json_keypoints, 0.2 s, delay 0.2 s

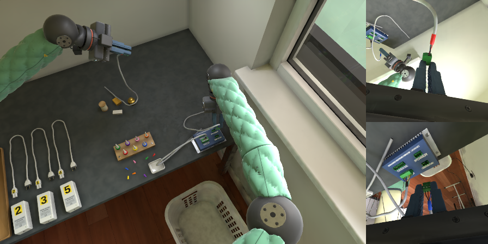R 932 -279 880, -44 -19 -88, 38 -92 1, 15. L 983 77 1139, 50 -57 -65, 85 18 50, 6. Camera 469 -287 1722, 45 15 -88, 29 -96 -2
{"right": {"points": [984.9, -256.9, 985.8, 925.8, -263.3, 880.1, 939.0, -295.5, 880.4]}, "left": {"points": [922.8, 145.1, 1217.7, 993.8, 79.2, 1145.7, 972.0, 74.7, 1132.9]}}

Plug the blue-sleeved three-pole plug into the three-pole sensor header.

{"right": {"points": [991.9, -227.4, 931.2, 922.6, -265.4, 839.8, 940.4, -286.7, 839.3]}, "left": {"points": [923.1, 146.2, 1217.2, 991.7, 79.7, 1143.9, 974.7, 76.2, 1133.9]}}
